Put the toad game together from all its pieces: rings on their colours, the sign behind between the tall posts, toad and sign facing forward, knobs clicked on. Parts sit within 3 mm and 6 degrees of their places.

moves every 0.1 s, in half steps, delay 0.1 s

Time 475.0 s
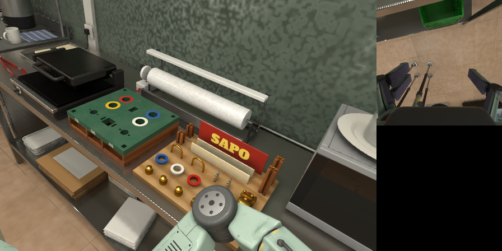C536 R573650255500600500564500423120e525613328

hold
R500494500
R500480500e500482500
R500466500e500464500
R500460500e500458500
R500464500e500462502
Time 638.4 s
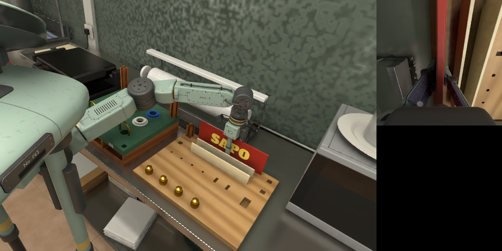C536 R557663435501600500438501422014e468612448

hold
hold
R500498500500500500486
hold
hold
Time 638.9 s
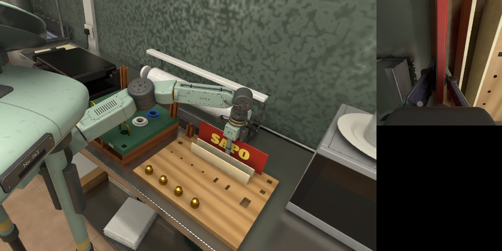C536 R557663435501600500438501422006e468612448

hold
hold
hold
hold
hold
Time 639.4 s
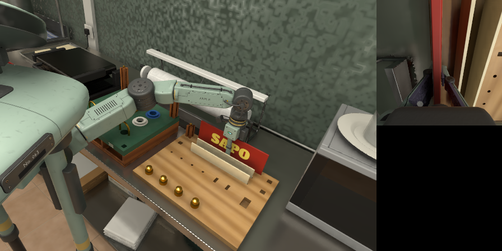C536 R557663435501600500438501422005e468613448

hold
R500492500
R500480500
R500462500e501478488
R498444500e500470484
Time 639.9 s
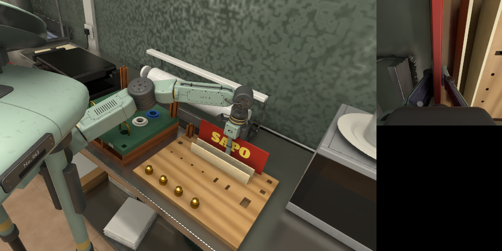C536 R557657435500600500438501422005e468610447

R490422501e496464485
R478410502e487458490
R459408503e472454503
R443414506e458452515
R428424512e442456530
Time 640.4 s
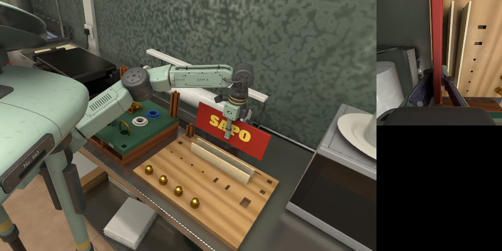C536 R549636436501600501438501422005e462599447

R420438517e435464537
R413448524e432484547
R408456532e428492550
R409466542e422490546
R410472550e419488539
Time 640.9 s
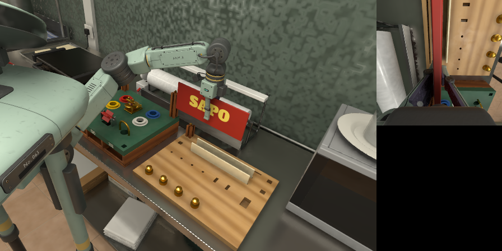C536 R525622444502600501438502422005e441593459

R413476555e420492533
R417476561e422494528
R418476563e425496524
R418476565e427498520
R418476565e430500516
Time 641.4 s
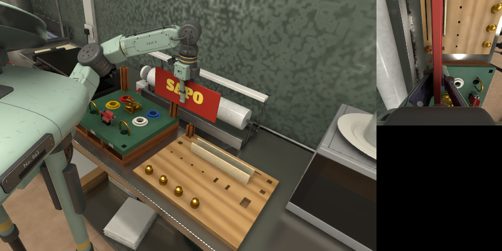C536 R500615461501600501438501422005e419591467

R418476565e432502512
R420476565e435502509
R422478568500500502500e437496503
R424478570e436486493
R424480570e437482487
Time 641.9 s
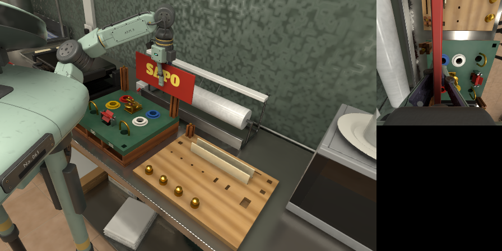C536 R480609478501600500438500422005e401590468

R430486571e447486488
R436494569e455494491
R449506559e466502496
R463514546e476510501
R481518526e485512504
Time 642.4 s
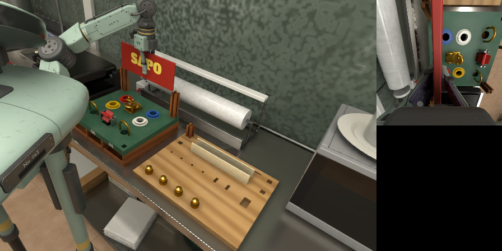C536 R464609495501600500438500422005e389590466

R493518511e489510505
R498512502
hold
R500500500
hold
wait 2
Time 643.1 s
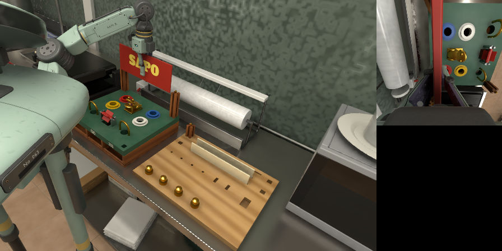C536 R463612496500600500438500422005e388591467

R502500500
R506500501
R508500505
R507500507
R507500509
R507500509
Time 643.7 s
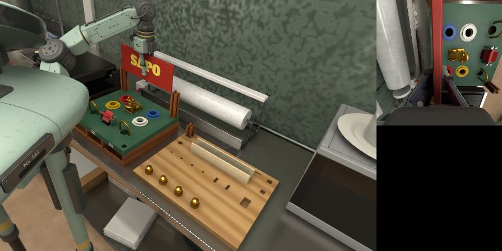C536 R465612498500600500438500422005e390592468

R507500509
R507500509
R505498509
R505498509
R506502505
